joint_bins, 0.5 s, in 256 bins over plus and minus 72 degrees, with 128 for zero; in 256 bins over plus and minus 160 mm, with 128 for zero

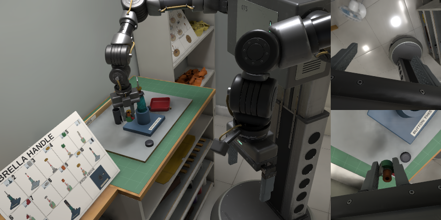R joints 93 26 -123 86 -59 5 -115, 561 -253 146, 0 0 -100, -100 7 0, 27. L joints -36 130 29 112 -65 24 140, 453 442 382, 0 0 -100, 0 -100 0, 110. Torso joints 841. Base. Camera 757 845 902, -26 -79 -56, -92 37 -10

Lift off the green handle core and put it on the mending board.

115 122 125 113 137 125 122 43 128 128 128 128 128 128 128 255 128 128 128 128
